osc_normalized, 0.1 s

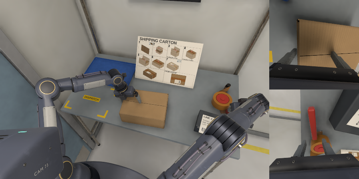R 606 -536 961, 38 7 -92, -19 98 0, 50. L 542 45 964, 2 -26 -97, 4 -97 26, 110. Base. Camera 22 -218 1832, 56 24 -79, 27 -96 -10

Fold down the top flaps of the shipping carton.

[-0.047, -0.037, 0.003, 0.003, 0.001, -0.019, 0.10, 0.001, -0.030, 0.001, 0.006, -0.010, -0.023, -1.00, 0.001, -0.014, 0.020]
